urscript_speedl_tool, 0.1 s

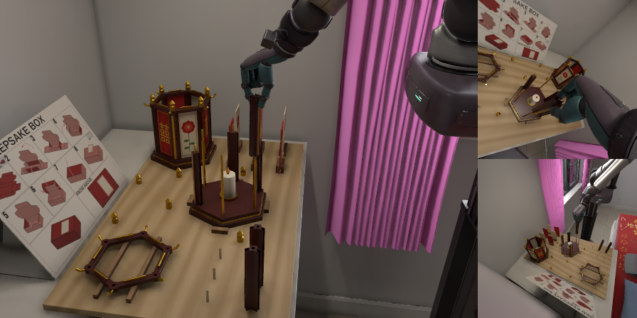R 39 363 935, -1 100 2, -78 -2 63, 2, tips 15 35 124, 16 59 125, 6 45 63, -10 42 56, -21 40 52. Base. Camera 696, 0 48 88, 100 0 0

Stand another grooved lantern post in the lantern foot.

speedl(in_tool([0.004, 0.000, 0.134, 0.00, 0.00, 0.00]), a=5)
rq_move(255)
set_thumb([0.000, 0.000, 0.000])
set_index([0.000, 0.000, 0.000])
set_middle([0.000, 0.000, 0.000])
set_ring([0.000, 0.000, 0.000])
set_little([0.000, 0.000, 0.000])
set_base([0.000, 0.000, 0.00])
